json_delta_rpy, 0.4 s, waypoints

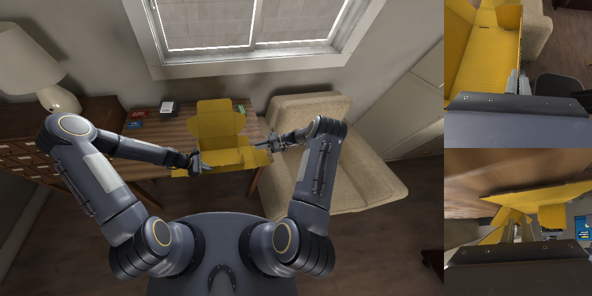R 554 -203 809, 4 90 -44, -100 5 1, 14. L 403 60 820, 10 -74 -67, -99 -13 0, 3. Base. Head 0 54. Camera 46 -1 1505, 58 0 -81, 0 -100 0

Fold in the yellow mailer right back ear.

{"right": {"position": {"x": 91.5, "y": 14.0, "z": -10.5}, "rotation": {"roll": -1.7, "pitch": -0.4, "yaw": -9.9}}, "left": {"position": {"x": -0.2, "y": -0.1, "z": -0.2}, "rotation": {"roll": -0.1, "pitch": 0.2, "yaw": 0.0}, "grip": 0.00}, "base": {"forward": -0.1, "left": 0.0, "turn_left": 0.0}}
